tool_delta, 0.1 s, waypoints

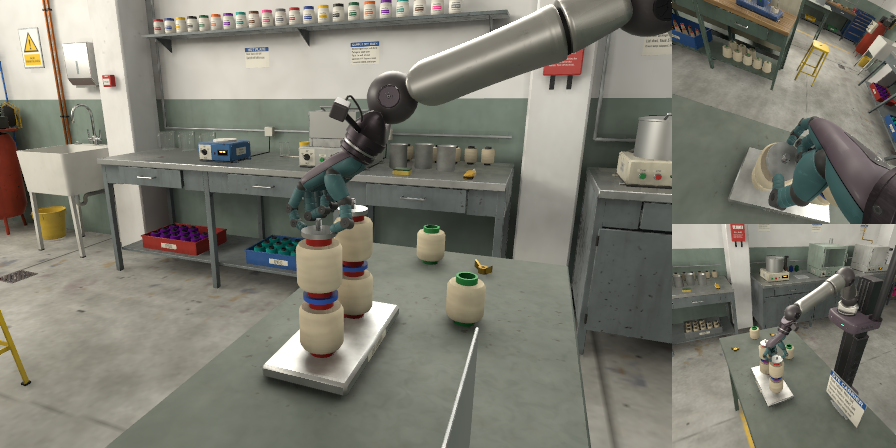R -30 220 714, -5 96 -29, -84 12 53, 30, tips 16 16 110, 16 77 110, 6 45 63, -10 43 56, -22 42 51. Base. Camera 456, 0 28 96, 100 1 0

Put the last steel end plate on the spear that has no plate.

R500499490500500500501t500498504i500502504m500500500r500500500l500500500
